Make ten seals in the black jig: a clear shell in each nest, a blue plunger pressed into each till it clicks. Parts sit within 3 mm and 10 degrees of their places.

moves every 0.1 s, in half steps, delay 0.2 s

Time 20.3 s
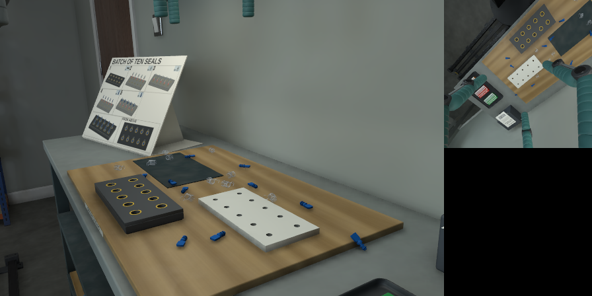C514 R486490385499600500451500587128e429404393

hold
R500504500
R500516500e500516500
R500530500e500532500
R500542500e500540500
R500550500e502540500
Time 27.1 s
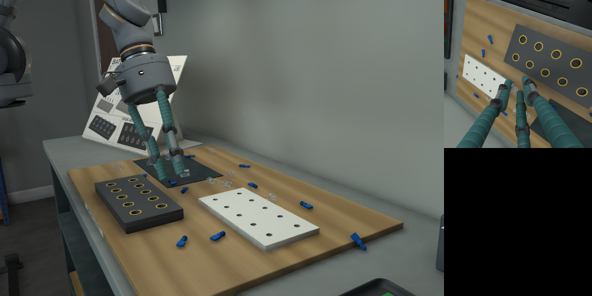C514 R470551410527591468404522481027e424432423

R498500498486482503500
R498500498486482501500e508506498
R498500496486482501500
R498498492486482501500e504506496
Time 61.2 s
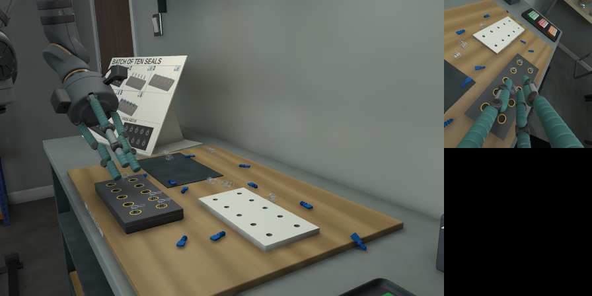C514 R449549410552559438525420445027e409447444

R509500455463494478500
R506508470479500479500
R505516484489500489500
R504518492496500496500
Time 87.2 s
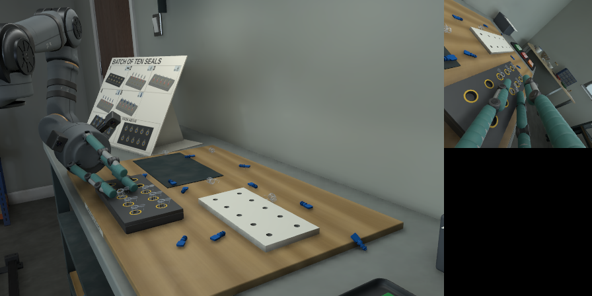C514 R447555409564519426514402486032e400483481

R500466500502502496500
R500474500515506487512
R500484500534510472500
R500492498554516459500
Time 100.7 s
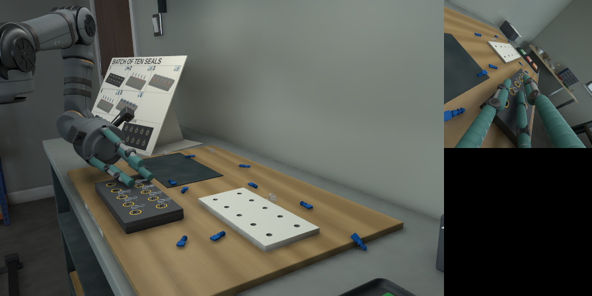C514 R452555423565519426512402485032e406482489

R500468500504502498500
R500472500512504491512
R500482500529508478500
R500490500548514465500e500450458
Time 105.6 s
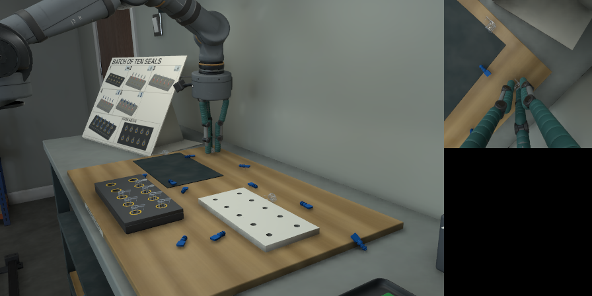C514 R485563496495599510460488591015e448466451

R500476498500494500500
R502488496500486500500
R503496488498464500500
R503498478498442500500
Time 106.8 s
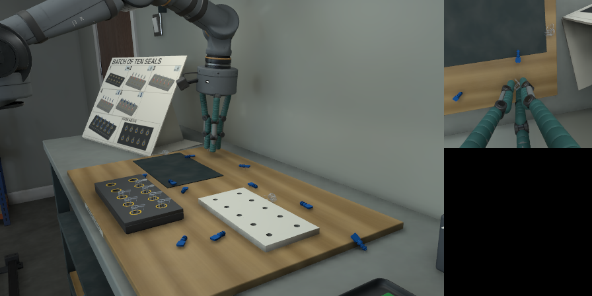C514 R486561488488599504410487542015e451468449

hold
hold
hold
R500504500
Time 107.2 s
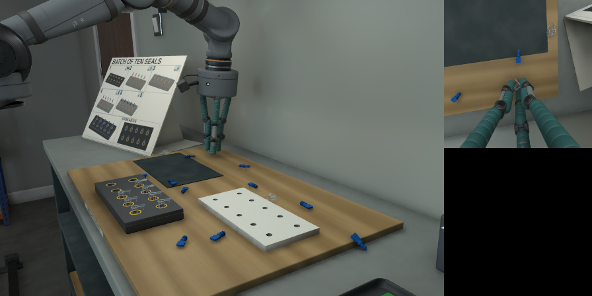C514 R486562488488599505410487543015e451468449

R500508500
R500510500
R500508500
hold
hold
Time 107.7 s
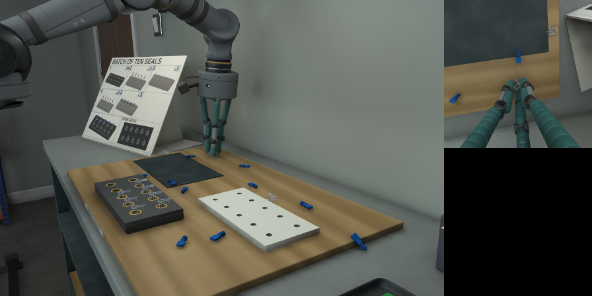C514 R486563488488599505411487543015e452469450

hold
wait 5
R500500500500500500510
R500500500500500500504
hold
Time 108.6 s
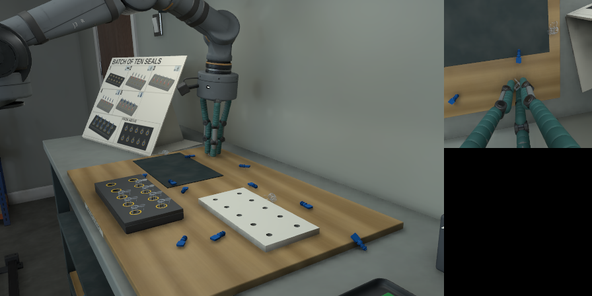C514 R486563488488599505411487543017e452469450

hold
R500494500
R500482500
R498474500
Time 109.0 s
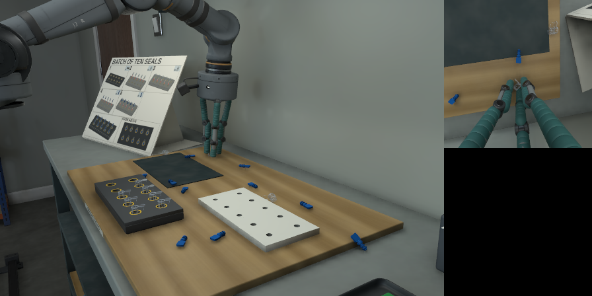C514 R486563488488599505411487543019e452469449

R498480500498500498500
R496488500496500494525
R488492503493500486500
R484490503491500481500
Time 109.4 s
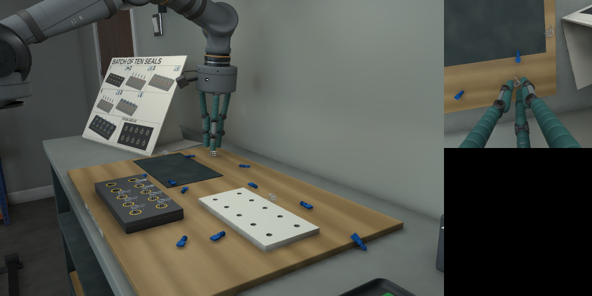C514 R485559488490599503410490543020e450466450

R480490501489500477500
R482494503491500479500
R488500505493500484500
R494506500496500492500
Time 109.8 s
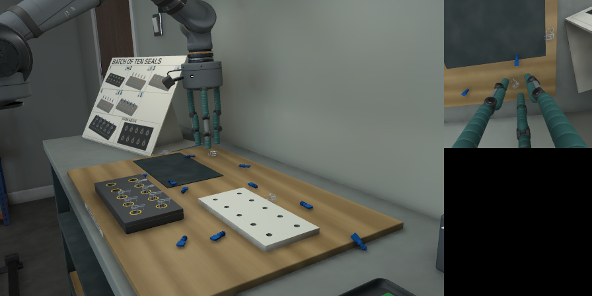C514 R481557489506600497410507543044e441458451

R498508500
R500506500
hold
R500500500
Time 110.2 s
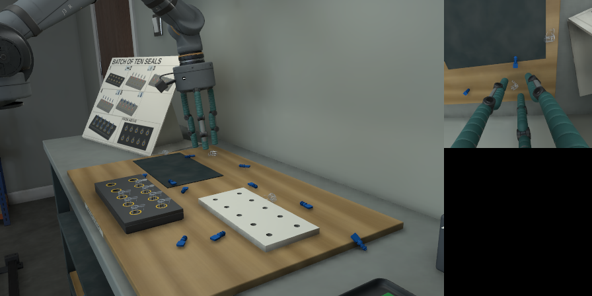C514 R481558489510599495410511543044e439458452

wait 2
R502502500500500500488
R502506500
R502510500500502500500
R502512498
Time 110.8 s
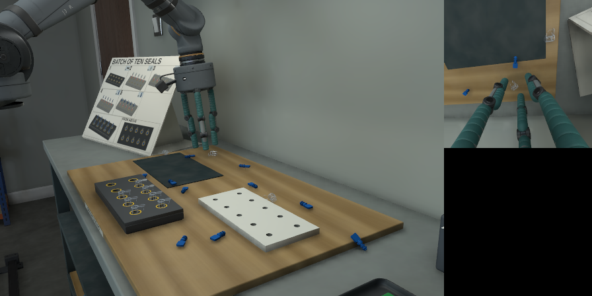C514 R481559489510599495410511543039e440458453

R502512500
R502512500
R500510500
R500508500
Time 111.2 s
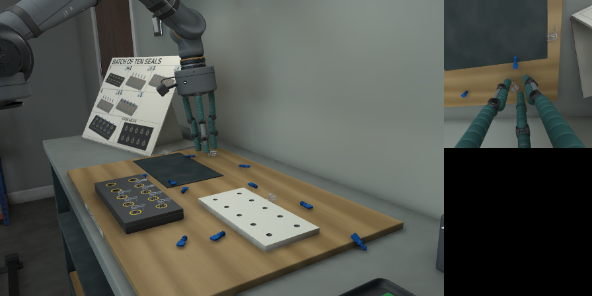C514 R481561489510599495411511543032e440460453

R500508500
hold
R500502500498500500500
R500502500498500500493
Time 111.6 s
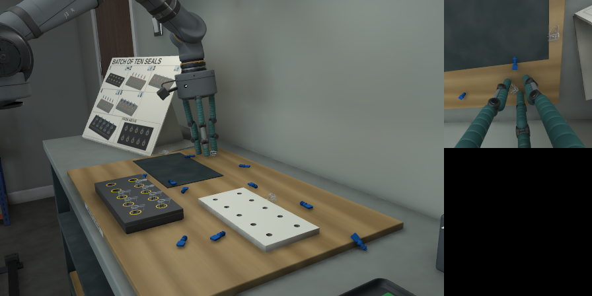C514 R481563489510599495411511543032e441460453

hold
hold
hold
hold
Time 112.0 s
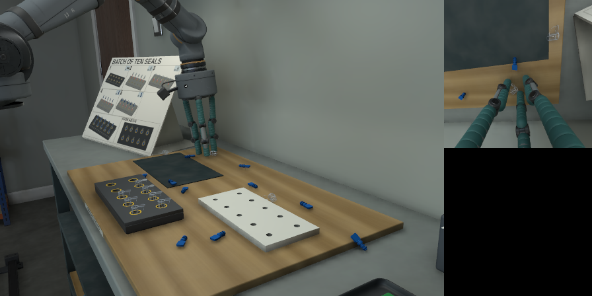C514 R481563489510599494411511543027e441461454

hold
R500488498
R500474498
R500464500
R498464500500496500500
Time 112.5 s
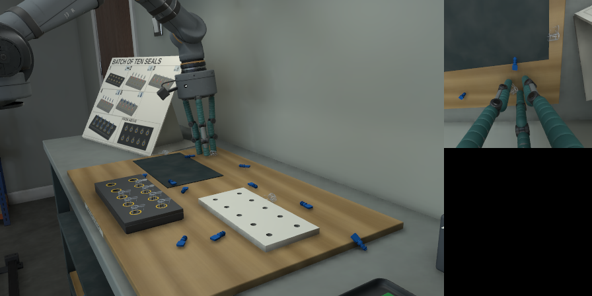C514 R481561489510599494411511543027e440459453

R493466490494480498500
R487468477486460497500
R475478457474436496500
R464490436462418494500
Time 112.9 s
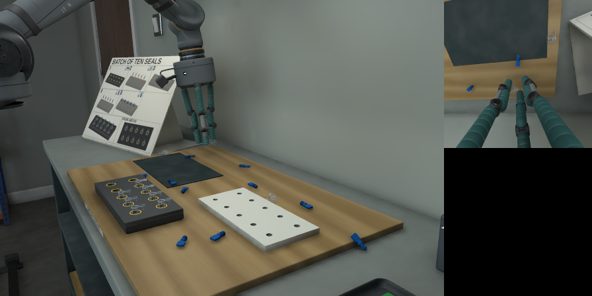C514 R481553487511599492407513533027e437454451

R451496419450412495500
R444496407442414495500
R444496403436416500500
R444496401428420504500
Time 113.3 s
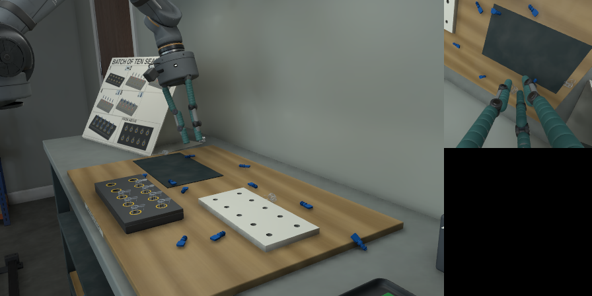C514 R472551472526593474406517469027e426447450

R444496401424426510500
R444496401421430517500
R444496399417438521500
R444498399413444525500e452546569
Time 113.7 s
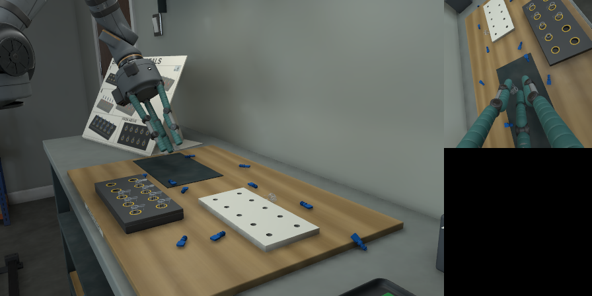C514 R460550450545575451442482420027e415446456

R444498401410448531500
R446498407412454535500
R458498424420464539500e448570571
R469498444430472538500
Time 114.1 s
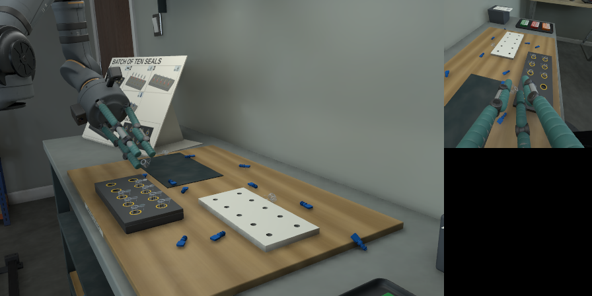C514 R449549429559547434486425435027e403458472

R482508465452484531500
R489516481473494520500
R496518492490498509500
R498516498
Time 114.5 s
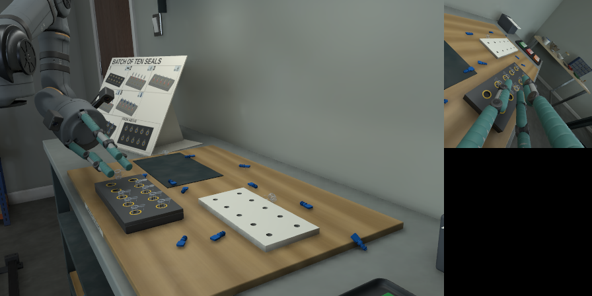C514 R443550418563530428516405474027e396470482

R500510500e501504490
hold
hold
hold
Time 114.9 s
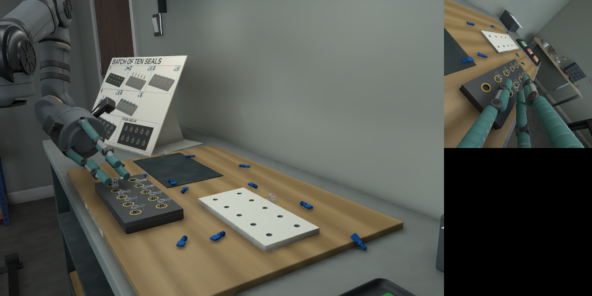C514 R443552418563529428518404477027e396472481

hold
hold
hold
R500504500
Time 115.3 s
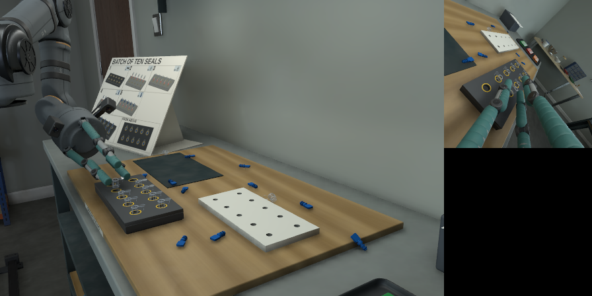C514 R443552418563530428518405476027e396472481

R500506500
R500506498
R502506498
R502504498498500498500
R500504498496500498500
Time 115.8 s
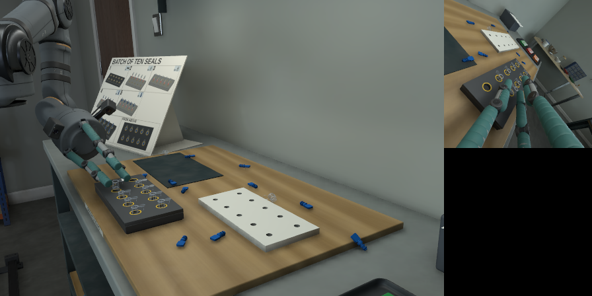C514 R443554417563530428518404476027e396474482

R498506502492500494500
R496506504487500491500
R498504502488500493500
hold
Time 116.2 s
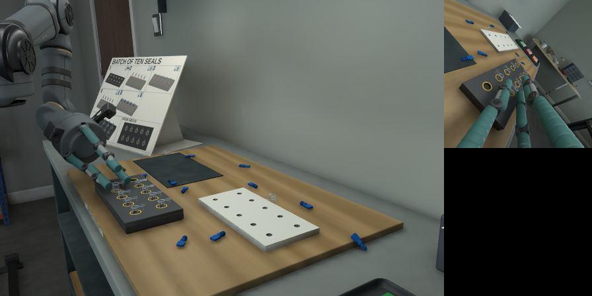C514 R443555417564524427514403481027e395481485

hold
R500500500502500500505
hold
hold
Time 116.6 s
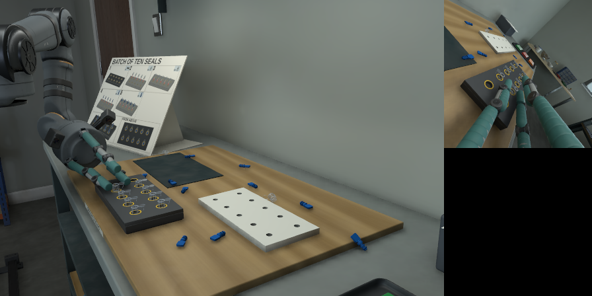C514 R442555418564519426512402485027e395483486

R500490500
R500476500
R500470500
R500472502504502496512
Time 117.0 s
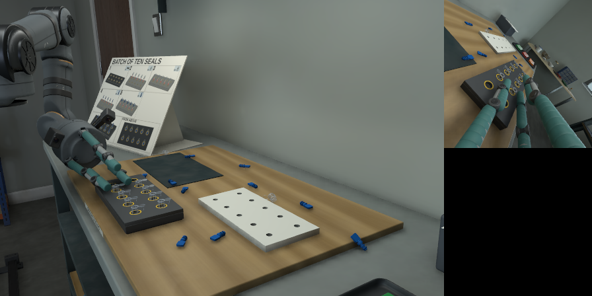C514 R442553418564520426512402484032e395480486

R503478512521506487500
R503488522543512473500
R504494536562520464500
R507498554580528461500
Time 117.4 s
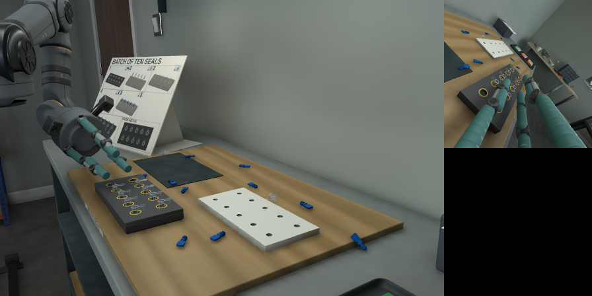C514 R443548420563524427505404472042e396470481

R510498566586534465500
R512498569585538473500
R512498571583542479500
R512498571579546485500
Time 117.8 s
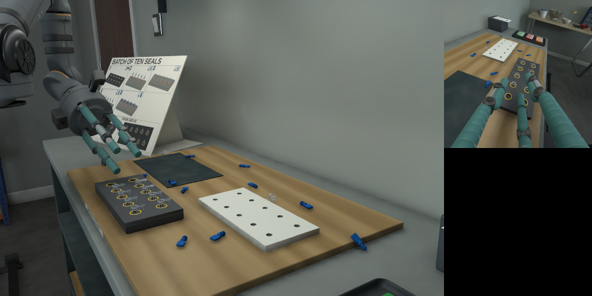C514 R444548432557551435471439426044e403450463

R512498571576552490500
R512498571572556494500
R512500571570562500500
R512500569566564506500
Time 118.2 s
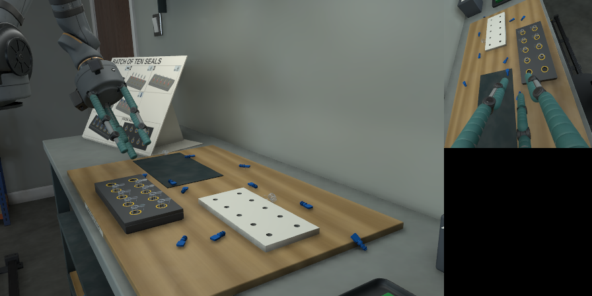C514 R446547448542579456436491423044e410439445

R514500571565568510500e533494440
R512502571561570514500
R512504569555572523500
R512504571552574529500
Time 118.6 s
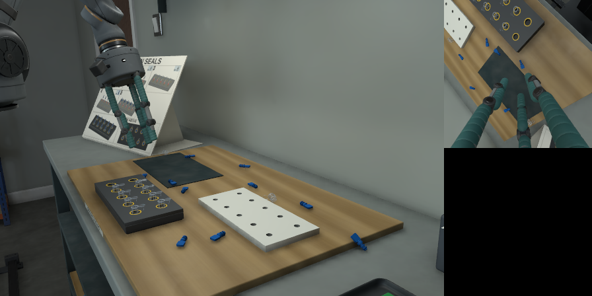C514 R449547463523596483407516468044e416437433

R514504571548574535500
R512506569544574539500
R512506567537578546500
R512506563531584550500
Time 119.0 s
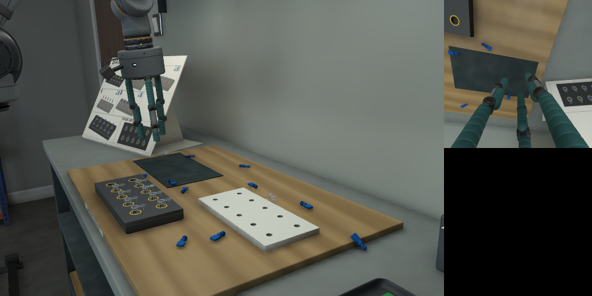C514 R451548479499599514404496527044e426440429

R509510554523576549500
R506516536512562541500
R501526520506542528500
R497536510503520514500
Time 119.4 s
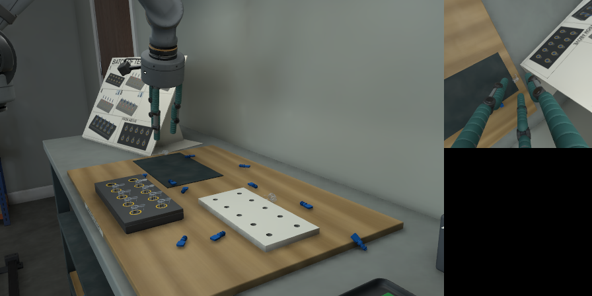C514 R454549491482591537442459571044e436447429

R498534502
R500528500
R498518500
hold
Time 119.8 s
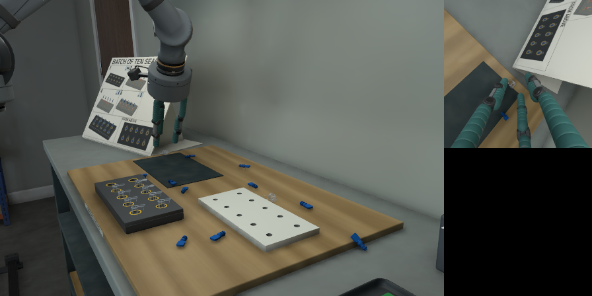C514 R454556493479588541457453577044e439451431

hold
R500500498500500500476
R502504498500502500500
R502508498
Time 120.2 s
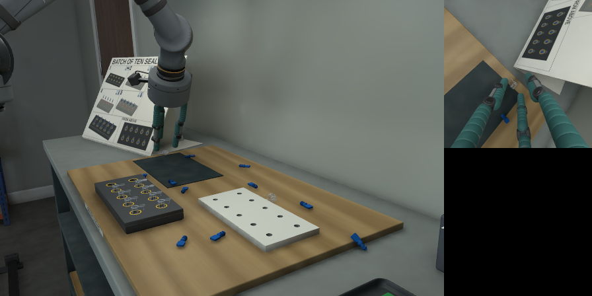C514 R453557493479588542457453577044e439451431

R502510496500502500500
R502510496
R502510498500502500500
R500512500
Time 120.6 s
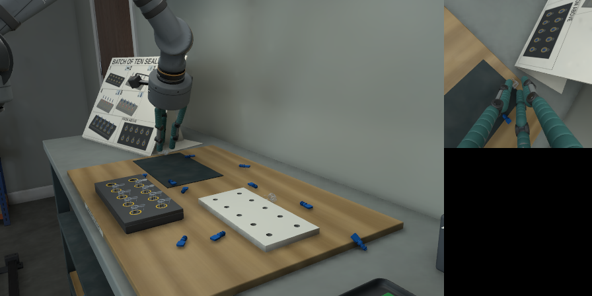C514 R454559492479588542458453578020e440452431

R500510502
R500508500
R500506500
hold
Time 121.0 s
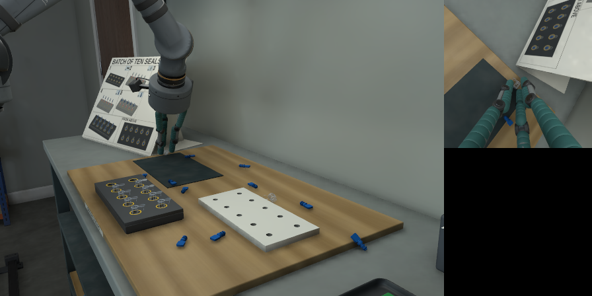C514 R454561493479588542458453578020e440454432

hold
R500500500500500500492
hold
hold
hold
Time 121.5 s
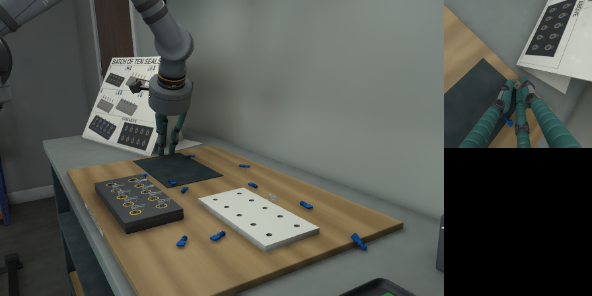C514 R454562492479588542458453578019e440454432

hold
hold
R500486500500500500507
R500474498500498500500
R503480484502490502500
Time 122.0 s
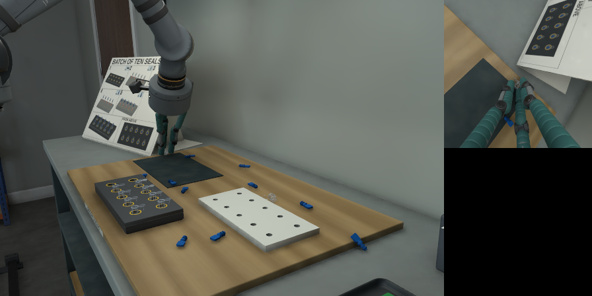C514 R454562492479588542458453578015e440453431

R510490467504482506500
R519498441509474512500
R522502425513468515500
R518506435513472511500
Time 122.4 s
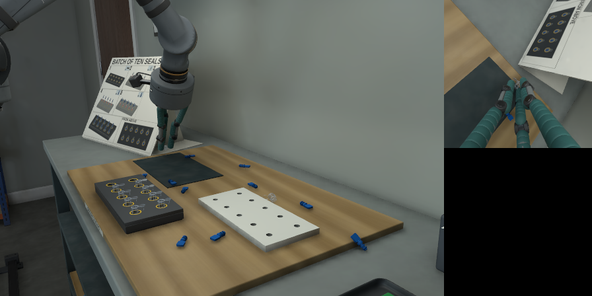C514 R455558488473587542452450572015e444454426

R512508459508480506500
R503510482504488502500
R500510496
hold
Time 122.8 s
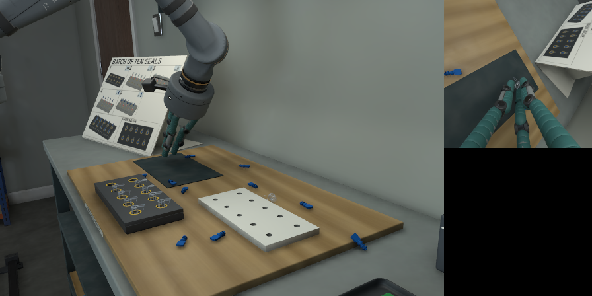C514 R459559475459581542444441558015e452460421

hold
hold
R500502500
R500506500
R500508502500500502500
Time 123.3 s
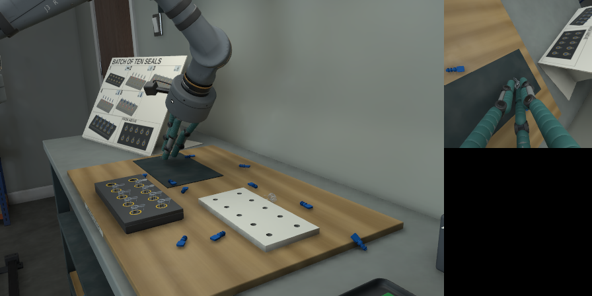C514 R459560475459581542444441558015e452460421

R500508502
R500506500
hold
hold
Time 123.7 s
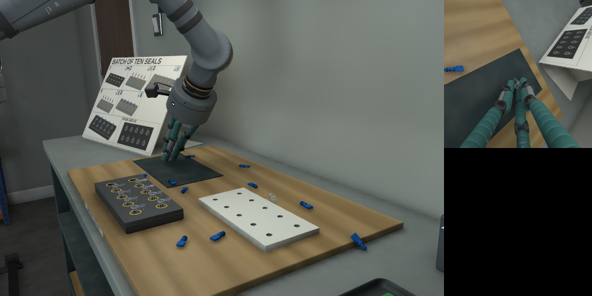C514 R459561476458580542444441558015e453462421

hold
R500502500500500500510
R500502500500500500504
R500498500
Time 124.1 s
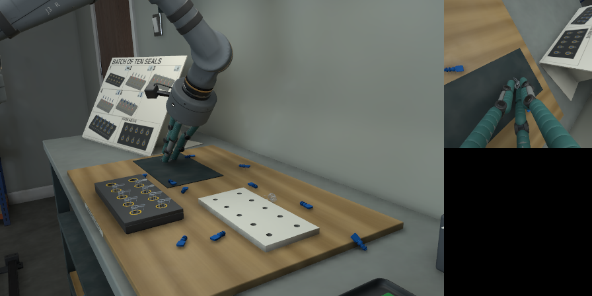C514 R459561475458580542444441558016e453462421

R500486500
R500474500498500498500
R498478500496500496500
R494490504492500492525
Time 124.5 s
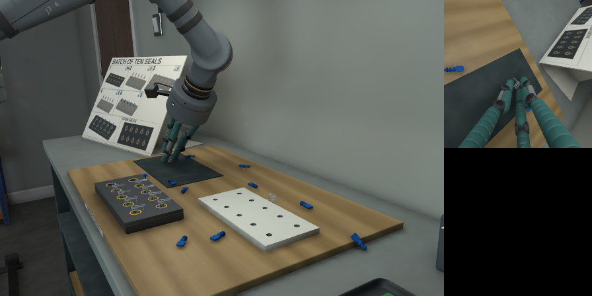C514 R459559476459581542444441558019e451460421

R492496506481500483500
R488496507473500476500
R486496509470500472500
R486498509468498468500e440468542
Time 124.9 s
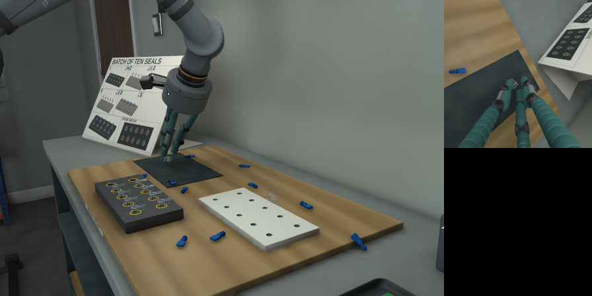C514 R458557476467588533439453564028e444453425

R488498509466500468500
R489496511466500468500
R489498511468500470500
R488500509470500472500
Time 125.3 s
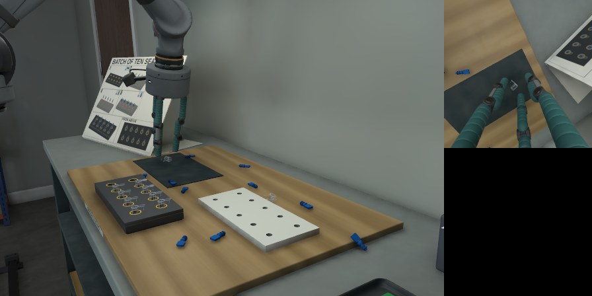C514 R455556478489599511431484571044e432447435

R492502504479500479500
R498506504487500489500
R500510500
R500510498498500498500
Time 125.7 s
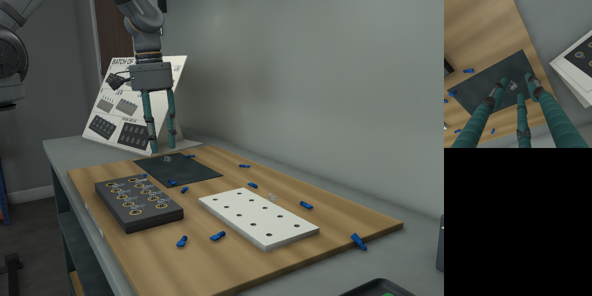C514 R453556480506600494430509571044e426446444

hold
hold
hold
hold
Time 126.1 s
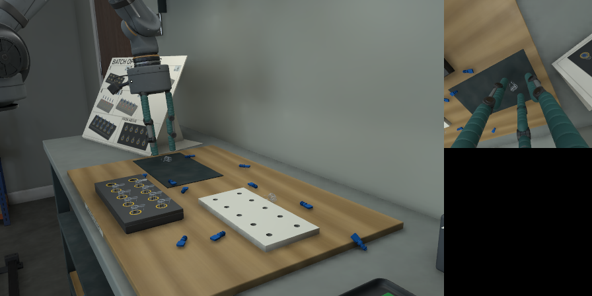C514 R453558479508599492431511571044e425447445

R502502500500498500488
R504506498498496500500
R506510496498494500500
R504510496
R502510498
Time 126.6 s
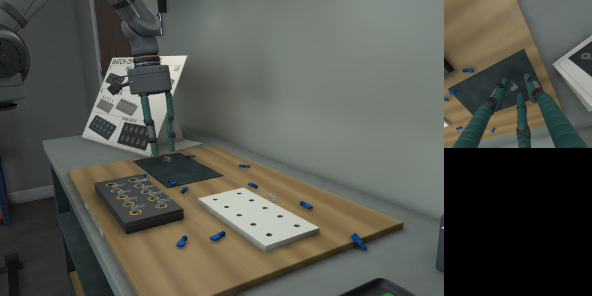C514 R453559479508599491429512570033e426447446

R500510500
R500510500
R500510500
hold
